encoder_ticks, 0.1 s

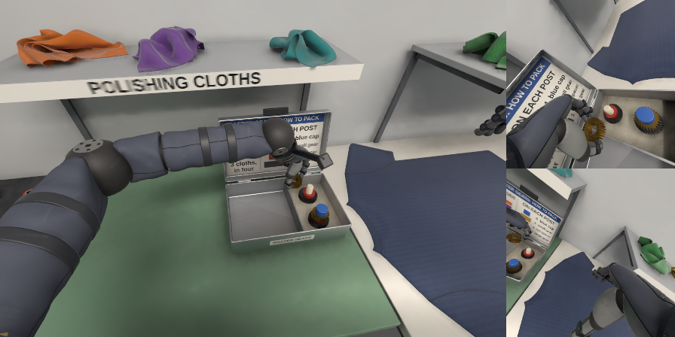R joints 28 90 7 114 89 -89 24, 428 -435 338, 0 0 -100, 100 0 0, 96, tips 15 -12 123, 21 106 124, 4 106 125, -13 107 122, -28 104 102. L joints 85 8 -89 83 59 -62 46, 572 -117 120, -1 1 -100, -81 59 1, 39, tips 15 -19 124, 24 -73 125, 6 -73 125, -10 -43 56, -22 -42 51. Torso joints 651. Head 0 43. Camera 133 0 568, 73 0 -68, 0 -100 0
2370,3070,2133,3340,3064,1035,2316,96,15,-12,123,21,106,124,4,106,125,-13,107,122,-28,104,102,3012,2136,1032,2992,2724,1342,2567,39,15,-19,124,24,-73,125,6,-73,125,-10,-43,56,-22,-42,51,651,2048,2537

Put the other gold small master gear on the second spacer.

2371,3067,2134,3341,3063,1033,2317,96,15,-12,123,21,106,124,4,106,125,-13,107,122,-28,104,102,3003,2085,1034,2923,2719,1355,2552,25,16,-37,120,23,-65,124,7,-64,122,-10,-43,55,-22,-42,51,651,2048,2537
